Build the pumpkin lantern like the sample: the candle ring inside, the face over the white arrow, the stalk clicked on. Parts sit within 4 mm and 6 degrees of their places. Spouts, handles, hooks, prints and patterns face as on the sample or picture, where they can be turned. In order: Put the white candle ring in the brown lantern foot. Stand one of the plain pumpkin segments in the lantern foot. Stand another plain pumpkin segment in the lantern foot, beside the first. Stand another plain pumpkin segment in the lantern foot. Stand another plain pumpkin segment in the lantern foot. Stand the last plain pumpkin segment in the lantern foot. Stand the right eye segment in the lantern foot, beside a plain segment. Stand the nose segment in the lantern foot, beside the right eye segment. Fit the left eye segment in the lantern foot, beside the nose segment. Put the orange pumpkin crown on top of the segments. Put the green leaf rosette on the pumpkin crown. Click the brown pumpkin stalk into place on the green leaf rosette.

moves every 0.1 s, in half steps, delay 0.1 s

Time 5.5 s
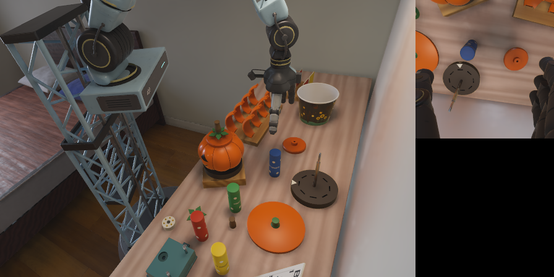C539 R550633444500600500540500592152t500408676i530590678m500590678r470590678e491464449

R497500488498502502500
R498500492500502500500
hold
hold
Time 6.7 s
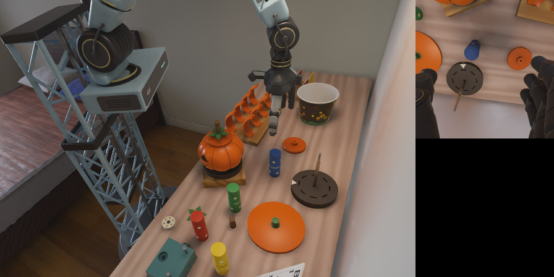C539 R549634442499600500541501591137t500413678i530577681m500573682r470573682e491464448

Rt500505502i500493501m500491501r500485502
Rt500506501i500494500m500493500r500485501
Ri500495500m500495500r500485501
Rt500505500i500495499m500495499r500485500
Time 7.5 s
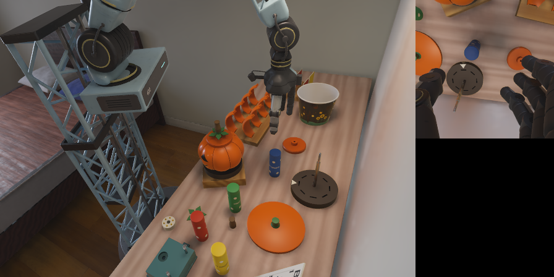C539 R549634442499600500541501591108t500426680i530564681m500557683r470537685e491464448

R481500490501496504500t500508500i500496499m500496499r500485497
R455500475504490509500t500510500i500495499m500496499r500486497
R428500461505482513500t500510500i500495499m500496499r500486496
R406500447506478519500t500510499i500495499m500496499r500486496
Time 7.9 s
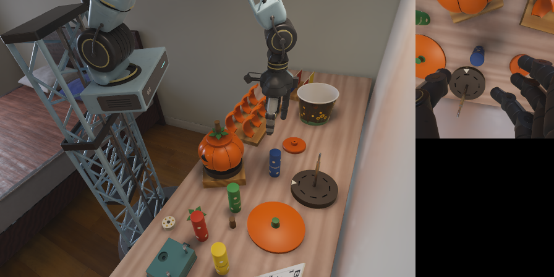C539 R543634438495600501536501593092t500436680i530557680m500552682r470520681e490464445

R397500443507476521500t500509499i500495499m500496499r500486495
R395500442505474523500t500509498i500496499m500496499r500487495
R393500442505474523500t500509498i500497499m500496499r500487494
R393500442504474526500t500508497m500496498r500487493
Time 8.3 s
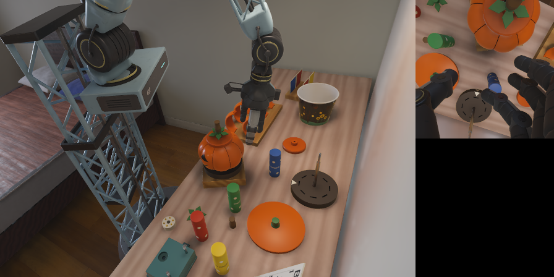C539 R520634427479598503518501598077t500447679i530552679m500547680r470503676e484462435

R393502442502474526500t500507497r500489493
R393504444499474525500m500497499r500492495
R391508445499474525500m500499499r500495495
R391522443497474525500r500496496
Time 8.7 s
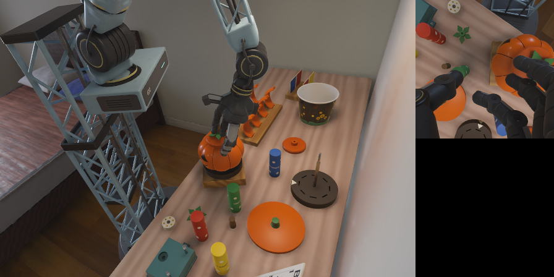C539 R497634415463593500499500600065t500455676i530551678m500543679r470491668e481462429

R393542444496472526500r500497496
R395562446496474526500r500497496e572558490
R396576450495474524500r500497496e590578492
R403580452492476520500r500497496
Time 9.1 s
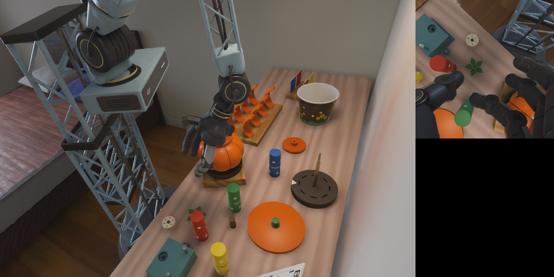C539 R474644403448585490480499598064t500455676i530551678m500543678r470487663e489469425

R410576455492478520500r500498496e596598499
R415574458492478518500r500498496e582604483
R419574459491478516500r500498496e568608466
R424576462493480514500r500498496e561616464
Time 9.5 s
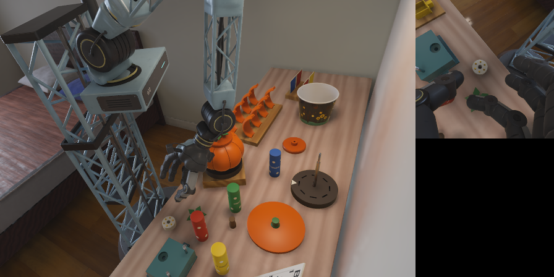C539 R454660393439576478465499594064t500455676i530551678m500543678r470484658e507489421

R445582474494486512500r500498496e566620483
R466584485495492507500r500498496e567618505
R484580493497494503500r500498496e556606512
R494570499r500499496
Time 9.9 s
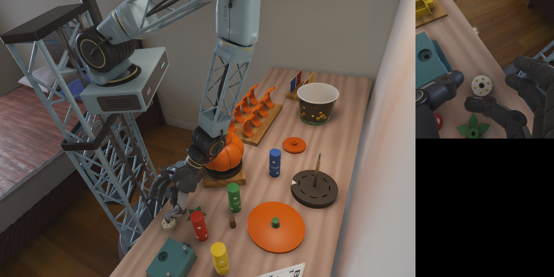C539 R444677387436571470457499590064t500455676i530551678m500543678r470481653e519514416

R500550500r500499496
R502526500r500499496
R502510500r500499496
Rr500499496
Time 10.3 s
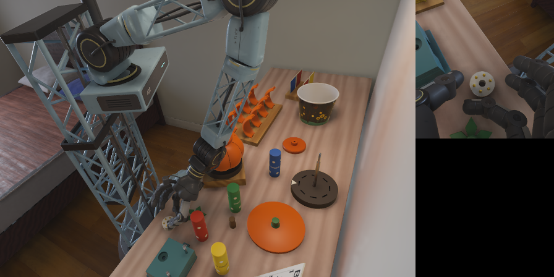C539 R444686387436570469456500590064t500455676i530551678m500543678r470480648e525527417

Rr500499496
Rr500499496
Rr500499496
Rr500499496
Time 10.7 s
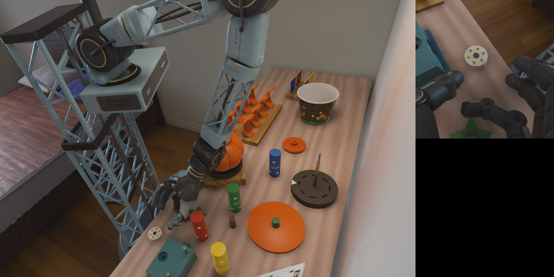C539 R444686387437571469456500590064t500455676i530551678m500543678r470479643e525528417

R498492498503500497500r500499496
R495482497509500494500
R490468490522496487500
R484460485534492480500
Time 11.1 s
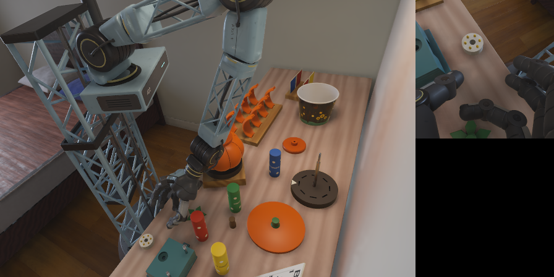C539 R443683387439574472455497589064t500455676i530551678m500543678r470478639e524524416

R480468482536488478500e426420435
R480484482530486479500e430446436
R482494486523486483500e426460427
R481496490513486487500
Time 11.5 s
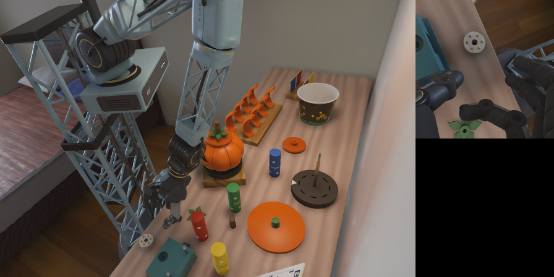C539 R440678384453587486446484582064t500455676i530551678m500543678r470478639e509509403

R483498487504486491500
R487500489498484492500e426484435
R488500491489480498500e455502455
R481502488475474506500e503534479
